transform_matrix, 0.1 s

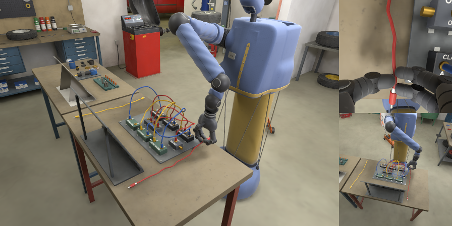R 673 243 45, 1 -12 -99, 2 -99 12, 0, tips 0 -12 159, 15 8 161, -15 10 160. Base. Camera 1446 938 830, -52 -68 -51, -80 60 1
matrix: 1.000 0.019 0.009 0.673 0.020 -0.993 -0.115 0.243 0.007 0.115 -0.993 0.045; gripper: 0.000; thumb: 0.000 -0.012 0.159; index: 0.015 0.008 0.161; middle: -0.015 0.010 0.160
base: 0.000 0.000 0.000

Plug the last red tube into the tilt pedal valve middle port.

matrix: 0.999 0.022 0.036 0.691 0.024 -0.997 -0.076 0.244 0.035 0.077 -0.996 0.088; thumb: 0.000 -0.006 0.155; index: 0.015 0.002 0.158; middle: -0.015 0.007 0.159
